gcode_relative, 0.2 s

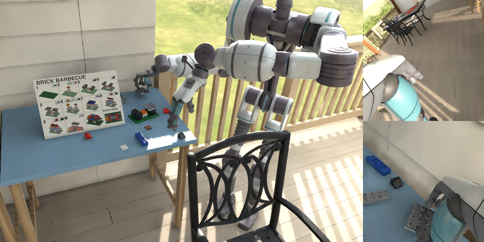R 170 -735 819, 14 -5 -99, -20 -98 2, 33, tips 24 22 137, 24 95 139, 9 55 83. L 682 -127 1126, 0 0 -100, -100 0 0, 119, tips 21 14 152, 30 -130 154, 6 -130 154. Base. Camera 1585 393 1803, -72 -42 -56, -54 84 7

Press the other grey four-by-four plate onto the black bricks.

T1 G91 G1 X4.0 Y2.2 Z1.5 A0.0 B0.0 C0.0 S17.5
T1 M100 (thumb) -0.1 1.0 -0.5
T1 M100 (index) -0.3 -1.1 -0.5
T1 M100 (middle) 0.0 0.7 -1.0
